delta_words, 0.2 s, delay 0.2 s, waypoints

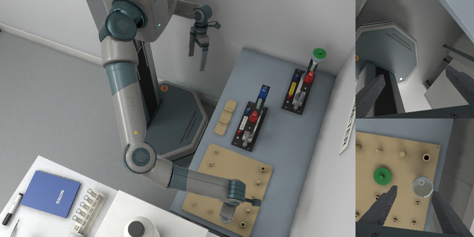R 118 1423 303, 0 100 1, -40 1 -91, 73. L 5 1472 1059, -13 92 -36, 38 -29 -88, 128. Base. Camera 2309, -5 89 45, 100 6 0

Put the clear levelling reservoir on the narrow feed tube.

R left 6 down 32 near 20 tipnear 1 cw 1 L away 1 tipaway 0 B500500500
